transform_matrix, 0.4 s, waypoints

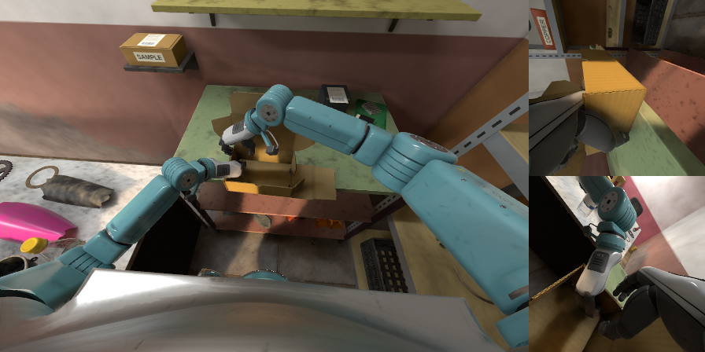R 506 108 906, 20 -1 -98, 2 100 0, 51, tips 15 14 125, 21 80 125, 4 80 125. L 509 142 823, 73 8 -68, -8 100 3, 5, tips 17 -36 124, 20 -56 124, 4 -57 125. Base. Head 4 57. Camera 140 5 1340, 54 4 -84, 7 -100 0
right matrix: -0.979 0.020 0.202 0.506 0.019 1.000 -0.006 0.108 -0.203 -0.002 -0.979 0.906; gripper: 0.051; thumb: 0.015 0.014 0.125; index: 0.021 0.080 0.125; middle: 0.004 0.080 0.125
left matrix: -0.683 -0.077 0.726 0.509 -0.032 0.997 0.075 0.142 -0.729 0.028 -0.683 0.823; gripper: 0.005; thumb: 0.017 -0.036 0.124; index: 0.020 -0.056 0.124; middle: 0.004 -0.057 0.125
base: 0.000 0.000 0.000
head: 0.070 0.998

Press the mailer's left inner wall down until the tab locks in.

right matrix: -0.994 0.070 0.080 0.503 0.070 0.998 -0.007 0.108 -0.080 -0.001 -0.997 0.899; thumb: 0.015 0.014 0.124; index: 0.021 0.079 0.125
left matrix: -0.676 -0.096 0.731 0.510 -0.031 0.994 0.102 0.142 -0.737 0.046 -0.675 0.818; gripper: 0.000; thumb: 0.017 -0.047 0.120; index: 0.021 -0.053 0.123; middle: 0.004 -0.055 0.124
head: 0.066 0.999
